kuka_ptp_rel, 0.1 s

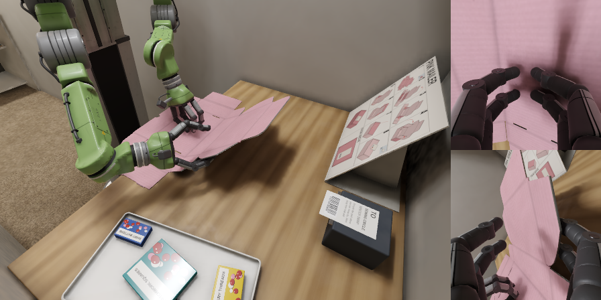R joints 32 -29 75 21 117 -101 63, 507 -170 911, 58 81 -11, 42 -42 -81, 60, tips 19 -38 147, 18 38 147, -18 40 147, -18 -38 146. L joints -53 -44 67 70 8 -92 80, 362 -36 821, 42 -2 -91, -90 3 -43, 14, tips 18 13 145, 18 -16 146, -18 -16 146, -18 15 146. Torso joints 745. Base. Camera 775 -553 1318, -35 65 -68, 87 50 3

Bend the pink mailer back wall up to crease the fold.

R: PTP_REL {A1 0.75, A2 0.76, A3 -0.82, A4 0.01, A5 2.12, A6 -4.02, A7 -1.58}
R: GRIP(58.9)
L: GRIP(23.4)
